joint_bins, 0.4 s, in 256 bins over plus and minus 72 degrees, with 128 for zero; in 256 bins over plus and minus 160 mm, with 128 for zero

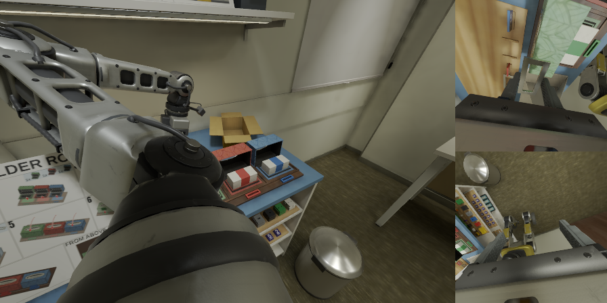R joints 159 43 -122 98 -42 105 -133, 338 -221 429, 0 0 -100, 0 -100 0, 110. L joints 62 141 -81 111 -76 89 -20, 36 566 167, -26 -8 -96, 17 -98 4, 43. Torso joints 365. Base. Head 72 35. Camera 68 83 475, 26 77 -58, 95 -31 0

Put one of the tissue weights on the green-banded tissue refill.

128 128 128 128 128 128 128 255 126 127 137 159 130 125 161 77 128 128 128 128 128 128
